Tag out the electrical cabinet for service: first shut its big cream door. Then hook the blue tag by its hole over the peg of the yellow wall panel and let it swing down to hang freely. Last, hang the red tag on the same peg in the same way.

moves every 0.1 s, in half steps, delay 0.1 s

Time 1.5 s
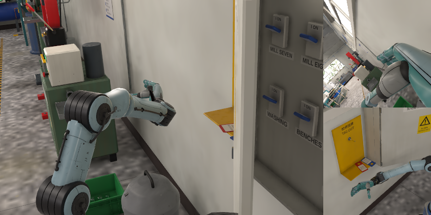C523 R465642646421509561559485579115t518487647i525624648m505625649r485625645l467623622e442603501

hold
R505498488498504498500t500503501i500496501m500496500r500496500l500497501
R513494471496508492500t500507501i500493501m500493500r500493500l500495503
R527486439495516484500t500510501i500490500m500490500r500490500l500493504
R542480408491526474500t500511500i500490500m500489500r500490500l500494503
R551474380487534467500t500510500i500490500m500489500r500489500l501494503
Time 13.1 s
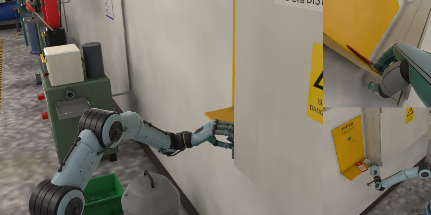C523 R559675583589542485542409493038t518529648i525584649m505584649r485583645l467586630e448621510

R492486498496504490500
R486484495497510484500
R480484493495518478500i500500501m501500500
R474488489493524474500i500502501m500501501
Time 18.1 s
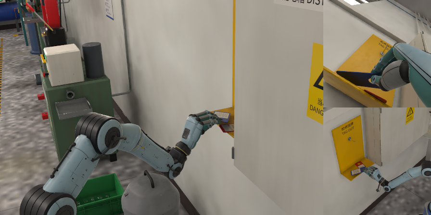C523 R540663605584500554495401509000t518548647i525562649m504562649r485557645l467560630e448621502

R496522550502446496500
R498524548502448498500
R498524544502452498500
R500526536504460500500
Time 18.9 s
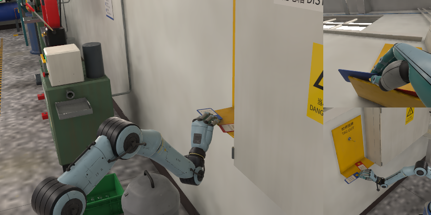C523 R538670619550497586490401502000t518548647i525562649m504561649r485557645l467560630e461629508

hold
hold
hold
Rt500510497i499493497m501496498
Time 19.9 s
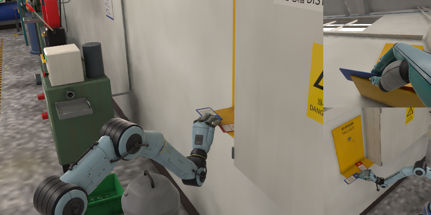C523 R538671620548497588491400501001t518545647i525564649m504563649r485559645l467561630e462630509

Rt500490500i500510500m500511500r500508500l500509500
Rt500488501i500511500m500512500r500513500l500517500
Rt500492501m500509500r500509499
Rt500497500r500510500
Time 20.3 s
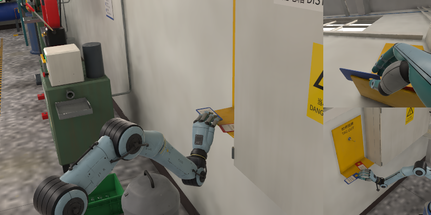C523 R538671620548497588491400501022t518535648i525574649m504574649r485570645l467575630e462630509

Rt500501500
hold
hold
R498498504500504500500t500499500i500502500m500502500r500502500l500502500
R494498510500512502500t500495500i500505500m500505500r500505500l500505500
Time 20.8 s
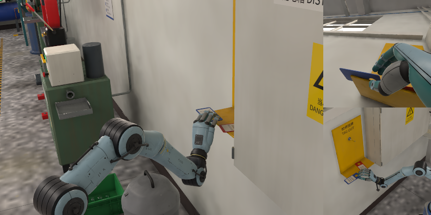C523 R538671620548497588491400501025t518535648i525576649m504577649r485577645l467580630e462630509

R487498521500524504500t500494500i500506500m500506500r500506500l500506500
R483498531500534508500l500504500
R478496539500544510500
R476496543497548512500
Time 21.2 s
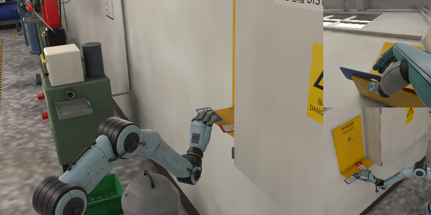C523 R538671622556497583493400502036t518529648i525582649m504582649r485583645l467585630e459629511

R474496545497552512500
R474496545497552512500
R474496547497552512500
R476496547497552512500
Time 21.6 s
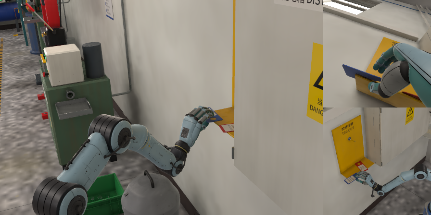C523 R535671628576502565499400503037t518529648i525583649m504583649r485583645l467586630e452629516

R478498549497552512500
R480498551500554510500
R484500553500554510500
R490500554500554510500
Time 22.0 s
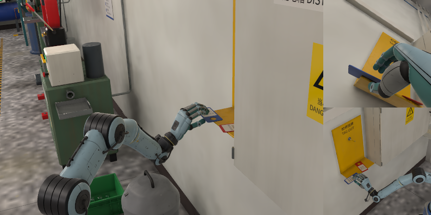C523 R533670634590507542506400503037t518529648i525583649m504583649r485583645l467586630e447631525

R494500554500554510500
R496500556498552510500
R496500556498552508500
R496498556500552508500
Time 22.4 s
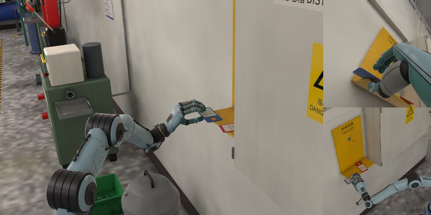C523 R532670641598512515512401501037t518529648i525583649m504583649r485583645l467586630e445637539

R500498554500552508500
R502500552500550508500
R508502544500546508500
R515502533500540508500
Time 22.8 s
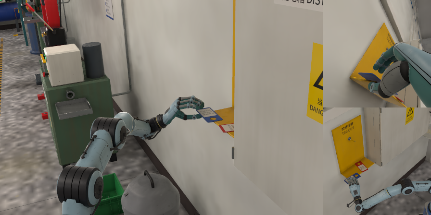C523 R532670649598517488517401497037t518529648i525583649m504583649r485583645l467586630e445648555

R517502521500532506500
R518502511500522504500
hold
R508500500
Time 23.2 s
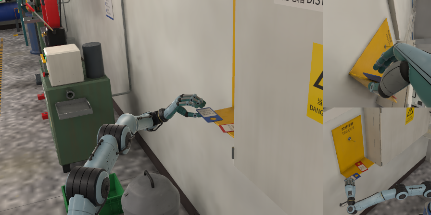C523 R534671652593521469520402494037t518529648i525583649m504583649r485583645l467586630e447660566

hold
hold
hold
Rt500502500i500498500m500498500r500498500l500498500
Rt500506500i500494500m500495500r500495500l500495500
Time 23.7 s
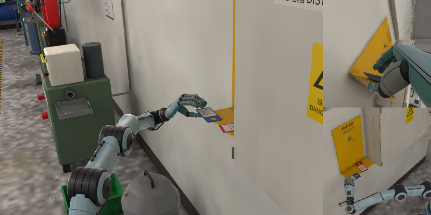C523 R535671652592521467520402493037t518529648i525583649m504583649r485583645l467586630e448661567

Rr500495500
Ri500494500m500495500r500495500l500495500
Rt500504500i500494500m500495500r500495500l500495500
Ri500494500m500495500r500495500l500495500
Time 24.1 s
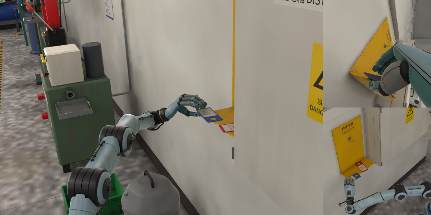C523 R535671652592521467520402493026t518534648i525577649m504578649r485578645l467580630e448661567

Rt500504500i500494500m500495500r500495500l500495500
Rt500504500i500494500m500495500r500495500l500495500
Rt500504500i500494500m500495500r500495500l500495500
Rt500504500i500494500m500495500r500494500l500495500
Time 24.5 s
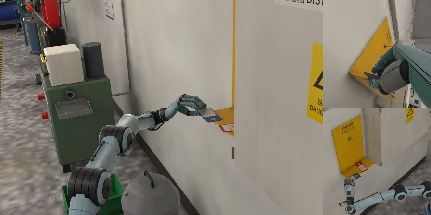C523 R535671652592521467520402493015t518539648i525569650m504572649r485572645l467574630e448661567

Rt500504500i500493500m500495500r500494500l500495500
Rt500504500m500495500r500494500l500495500
Rt500504500m500495500r500495500l500494500
Ri500498499m500495500
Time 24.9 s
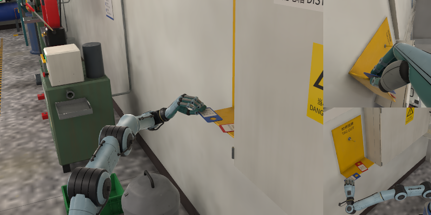C523 R535671652592521467520402493003t518543648i525563650m504565649r485565645l467568630e448661567

Rt500508497i499492497m501499499r500495500l501494500
Rt501517494i499488496m501498498r500495500
R500498500t502523490i498485494m501496496r501496498
R498492500500498498500r501495498
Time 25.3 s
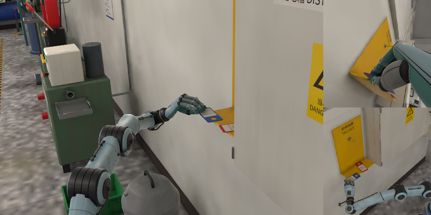C523 R535671652592521467520402493000t518545648i525561650m505562649r485560646l467561630e448661567

R498484498502496494500t503523491i499485494m500496498
R496466494503490488500m500497499r501496498
R495450488503486482500r501496498
R491430476503480474500
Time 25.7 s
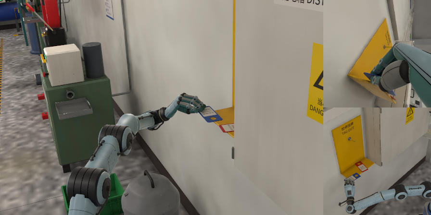C523 R534669652593518469517402493000t519546647i526560650m505561647r485559645l468560630e448660566

R490414462503476470500
R488406449503472466500
R489398441504470462500
R487396439504470460500t501522491i496484493
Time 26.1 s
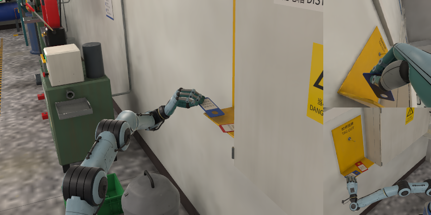C523 R533656648598505480504400493000t519546647i527561650m505561647r485559645l468560630e447650558

R489396439504470460500e504436412
R489396437504470460500
R489398437502470460500
R491400440504470460500
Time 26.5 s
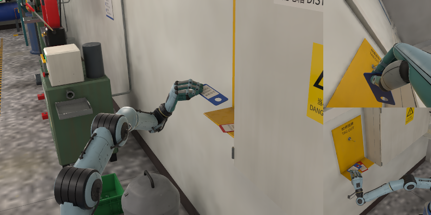C523 R531639639599484496484402490000t518547647i522562650m505561647r486558644l468560630e448639544

R491402440504468460500t503521492i501482493m500498500
R493402442504468460500
R493402442504468458500
R495402442504470458500
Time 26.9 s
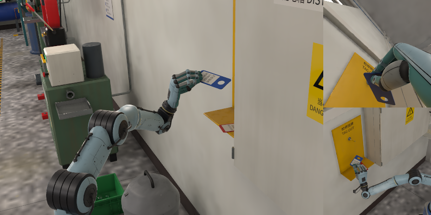C523 R530623631593464512466407484000t518547647i523562650m505561648r486558644l468560630e449631532

R494402444504470460500
R498406448504472462500
R506414456503474466500
R519428473501478472500
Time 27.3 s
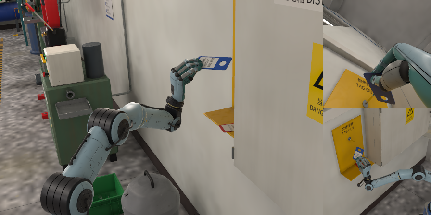C523 R528607623580445525451417475000t518547647i523561650m505561648r486558644l468560630e451625522

R533442487501484478500
R542452502501488484500
R546462510501492488500
R540474512500494492500
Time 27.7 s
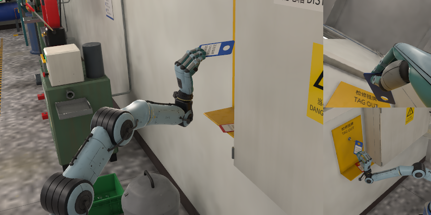C523 R531596620569435532443424469000t518547647i523561650m505561648r486558644l468560630e455624520

R530480507
R518488505
hold
R504498502
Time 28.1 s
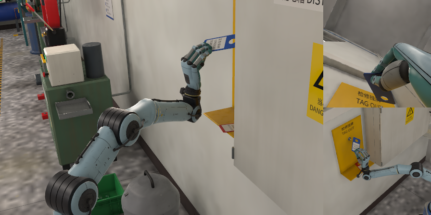C523 R537593622566433534441426468000t518547647i523561650m505561648r486558644l468560630e459626522

hold
hold
R506504502
R512508505m500499500r500498499
R518516507
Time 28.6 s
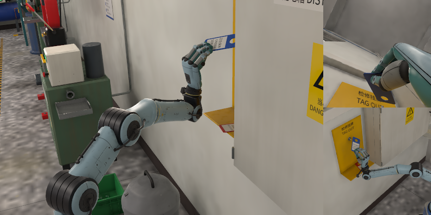C523 R537593622566433534441426468000t518547647i523561650m505561648r486558644l468560630e460626522

R522520509
R524522511
R526522511
R524518511
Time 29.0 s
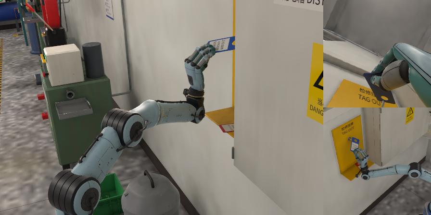C523 R540595623566433534441426468000t518547647i523561650m505561649r485558645l468560630e462628524

R524514509
R526512511
R528508509
R528504509
